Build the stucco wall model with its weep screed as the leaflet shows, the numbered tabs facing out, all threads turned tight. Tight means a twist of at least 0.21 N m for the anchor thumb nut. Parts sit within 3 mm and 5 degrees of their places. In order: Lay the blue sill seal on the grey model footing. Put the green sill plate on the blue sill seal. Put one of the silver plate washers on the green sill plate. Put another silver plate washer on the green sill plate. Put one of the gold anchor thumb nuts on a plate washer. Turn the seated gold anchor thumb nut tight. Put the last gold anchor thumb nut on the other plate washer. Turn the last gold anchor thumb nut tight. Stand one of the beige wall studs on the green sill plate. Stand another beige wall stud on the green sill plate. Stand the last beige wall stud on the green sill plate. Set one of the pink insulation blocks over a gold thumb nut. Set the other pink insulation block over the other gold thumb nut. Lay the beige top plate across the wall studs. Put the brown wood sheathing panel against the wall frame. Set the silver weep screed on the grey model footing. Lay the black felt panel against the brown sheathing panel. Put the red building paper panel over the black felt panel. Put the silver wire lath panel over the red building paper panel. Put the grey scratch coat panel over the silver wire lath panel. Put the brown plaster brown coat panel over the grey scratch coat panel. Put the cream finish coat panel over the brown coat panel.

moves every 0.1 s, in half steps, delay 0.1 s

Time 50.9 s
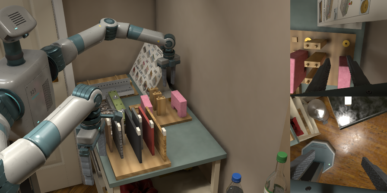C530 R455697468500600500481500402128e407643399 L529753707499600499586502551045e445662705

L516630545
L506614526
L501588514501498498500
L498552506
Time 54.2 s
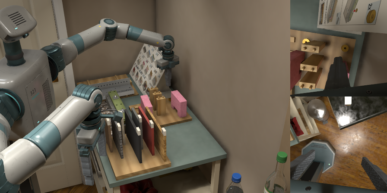C530 R455697468500600500481500402128e407643399 L526752707500600501581499559000e443662707

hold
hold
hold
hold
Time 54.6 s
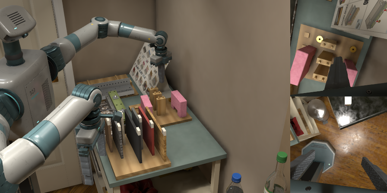C530 R455697468500600500481500402128e407643399 L518745704501600501573499568000e434662711

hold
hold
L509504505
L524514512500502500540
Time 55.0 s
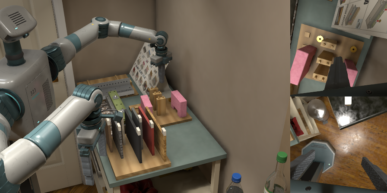C530 R455697468500600500481500402128e407643399 L518745704500600501573499568000e434662711

L550542519500508500540
L567570523500514500540
L566600527500520500513
L552618534501524498500
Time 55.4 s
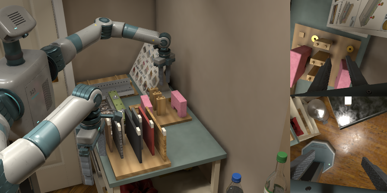C530 R455697468500600500481500402128e407643399 L523750706499600501575500566040e441662708

L534620537501522498500
L520610538500520497500
L511588528
L504564517
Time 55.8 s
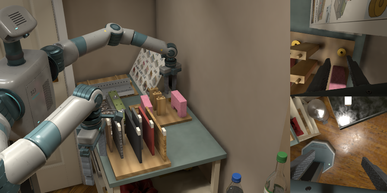C530 R455697468500600500481500402128e407643399 L531768711499600500582501557044e452670701

L500538506
hold
hold
hold
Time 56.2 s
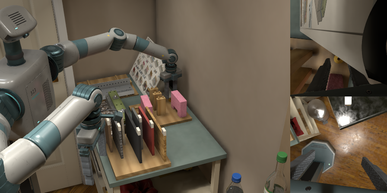C530 R455697468500600500481500402128e407643399 L532777714500600500584500554044e455674698

hold
L498508499
L498518499
L498530499
L497532497
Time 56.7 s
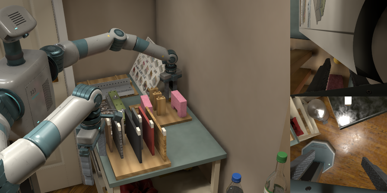C530 R455697468500600500481500402128e407643399 L532778714500600500584500554044e455675698

L497524497
hold
L498504499503500500500
hold
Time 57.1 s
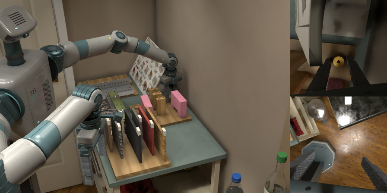C530 R455697468500600500481500402128e407643399 L532783714500600500584500554044e457678696

hold
L497496497500500500460
L497496497500500500460
L497496497500500500460
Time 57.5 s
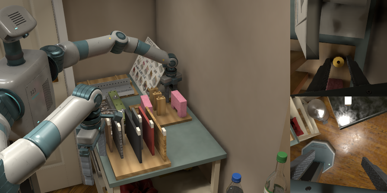C530 R455697468500600500481500402128e407643399 L532783714500600501584499554044e457678696

L497496500500500500490
L497494500500500500490
L497480497500500500490
L497460497
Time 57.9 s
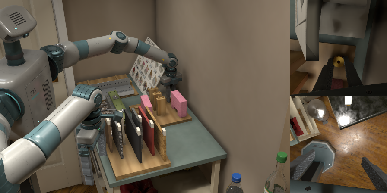C530 R455697468500600500481500402128e407643399 L532783714500600501584500554027e457678696

L497424495e483458517
L492392491e475444526
L487366481e464430533
L479356469500498500500
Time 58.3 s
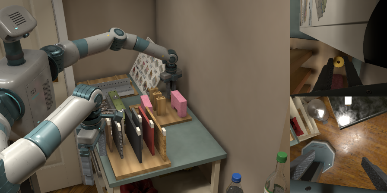C530 R455697468500600500481500402128e407643399 L532775713500600501584499554027e454673699

L466358453500492500500
L452368439499484502500
L433390425499472502500
L415414420499462502500
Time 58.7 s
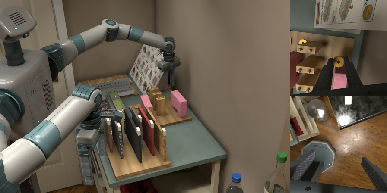C530 R455697468500600500481500402128e407643399 L528754708500600501582499557027e445663706

L393440425499452502500
L377460438499448502500
L363478460499446502500
L357490480499446502500
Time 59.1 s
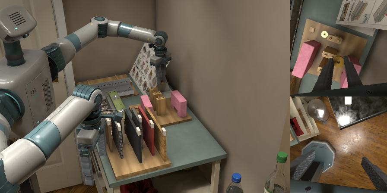C530 R455697468500600500481500402128e407643399 L514743696500600501568499573027e431662713

L354500496499446502500
L353506509499446502500
L352510516499446502500e364538521
L354514520499446502500
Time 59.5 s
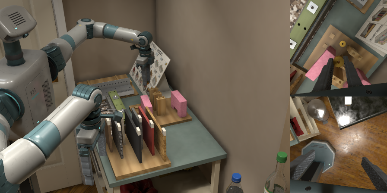C530 R455697468500600500481500402128e407643399 L493742695500600501545499589027e411666719

L355522516499446502500
L359530511499446502500
L360544510499450502500e367534492
L367552511500454500500
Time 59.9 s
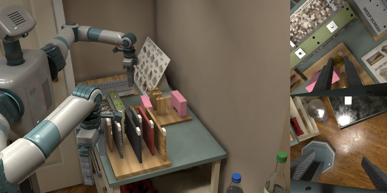C530 R455697468500600500481500402128e407643399 L471745698500600501518500598027e389672721

L383554511500466500500
L406550512500478500500
L440542509
L466538506e474508494
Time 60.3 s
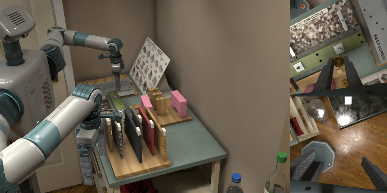C530 R455697468500600500481500402128e407643399 L453753700500600500497500600027e371675718

L489526501
hold
hold
L496498499
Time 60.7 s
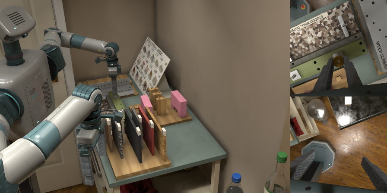C530 R455697468500600500481500402128e407643399 L449758700499600500495500600027e367676718

hold
hold
L498504499
L501510498
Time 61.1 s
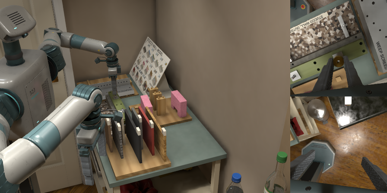C530 R455697468500600500481500402128e407643399 L449758701499600500495500600027e367676718

L502518501
L500520500
L499522502
L498522499
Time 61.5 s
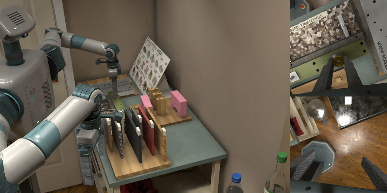C530 R455697468500600500481500402128e407643399 L449761701499600500495500600027e368676718

L498516499
hold
hold
hold
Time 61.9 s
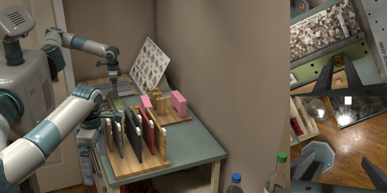C530 R455697468500600500481500402128e407643399 L449764701499600500495500600027e369676718

L497498497
hold
L497498497501506498500
L497498497501544498500e500498500
L497498497500588500500e502494501
L497498497500626500500
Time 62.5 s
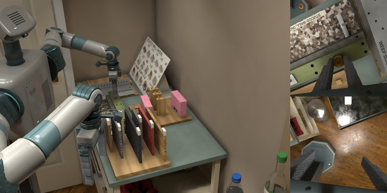C530 R455697468500600500481500402128e407643399 L449764701500600501500499600027e369676718

L497498497500644500500e507478504
L498498499500652500500e507480504
L498498499500652500500
L498498499500654500500e510478503
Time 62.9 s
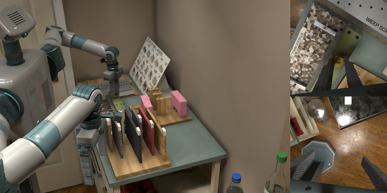C530 R455697468500600500481500402128e407643399 L449764701500600501563499577027e369673718

L498498499500654500500e513478503
L498498499499654502500
L498498499499654502500e510482503
L498498499500654500500
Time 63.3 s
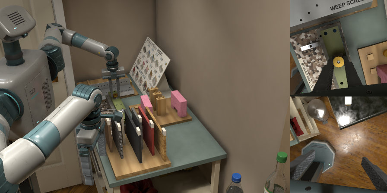C530 R455697468500600500481500402128e407643399 L449764701500600500600500507027e370670719

L498498499500654500500e509484502
L498498499502654501500
L498498499502654501500e513482503
L498498499502654501500e514488502
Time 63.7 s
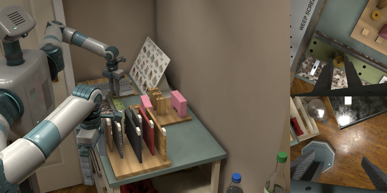C530 R455697468500600500481500402128e407643399 L449764701500600500574500433027e371667719

L500498497502646501500
L500498497500610500500
L500498497500558500510
L500498497500484500500e503506500
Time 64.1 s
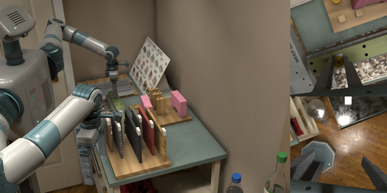C530 R455697468500600500481500402128e407643399 L449764701500600500507500400027e372664720

L497500500502420501500
L497500500502376501500e496520499
L497498500500354500500
L497498500501348498500e491522498
